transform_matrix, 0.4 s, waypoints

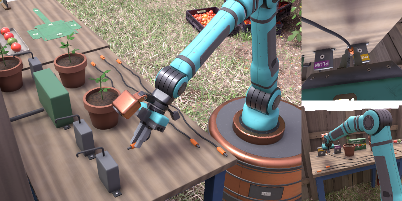R 896 116 881, 65 1 -76, -1 100 0, 13. Camera 1392 873 1661, -49 -66 -57, -79 61 -2
matrix: -0.757 -0.008 0.653 0.896 -0.004 1.000 0.008 0.116 -0.653 0.004 -0.757 0.881; gripper: 0.013

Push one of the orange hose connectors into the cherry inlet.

matrix: -0.752 0.106 0.651 0.919 0.077 0.994 -0.074 0.113 -0.655 -0.006 -0.756 0.880; gripper: 0.000
